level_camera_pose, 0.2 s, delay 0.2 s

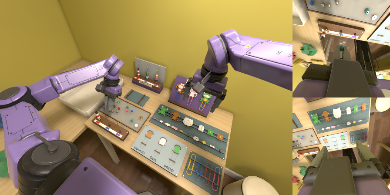R 199 366 313, 0 100 0, 85 0 -53, 94. L -185 500 396, -21 91 -35, 86 0 -51, 12. Base. Camera 652, 0 74 68, 100 0 0
R550591328500600500585500447094 L454625349479591465586500449012 B500500500

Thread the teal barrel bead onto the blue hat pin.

L450625345478591464586500449009
